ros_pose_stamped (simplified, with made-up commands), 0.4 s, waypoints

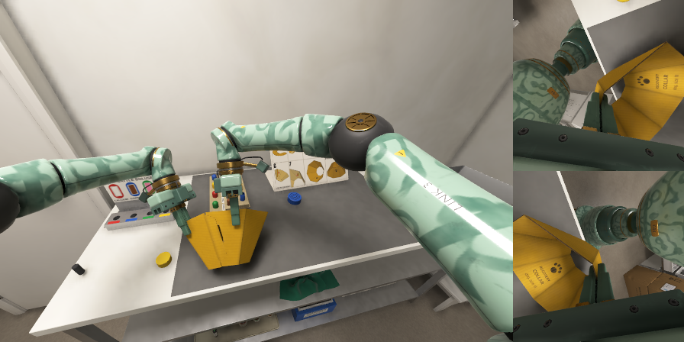R 450 -24 199, -51 1 -86, -86 6 51, 1. L 479 109 155, -57 -31 -76, 76 -56 -34, 1. Base. Camera 142 -17 550, 82 -16 -55, -20 -98 0
right_pose: {position: {x: 0.4500, y: -0.0240, z: 0.1985}, orientation: {x: 0.658, y: -0.704, z: -0.185, w: 0.191}}
right_gripper: {position: 0.0007}
left_pose: {position: {x: 0.4790, y: 0.1087, z: 0.1551}, orientation: {x: -0.814, y: -0.467, z: 0.345, w: 0.008}}
left_gripper: {position: 0.0007}
base: {forward: 0.0000, left: 0.0000, turn_left: 0.000}

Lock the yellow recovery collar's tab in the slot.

right_pose: {position: {x: 0.4492, y: -0.0246, z: 0.1981}, orientation: {x: 0.659, y: -0.705, z: -0.182, w: 0.188}}
right_gripper: {position: 0.0237}
left_pose: {position: {x: 0.4785, y: 0.1090, z: 0.1556}, orientation: {x: -0.814, y: -0.467, z: 0.345, w: 0.008}}
left_gripper: {position: 0.0237}
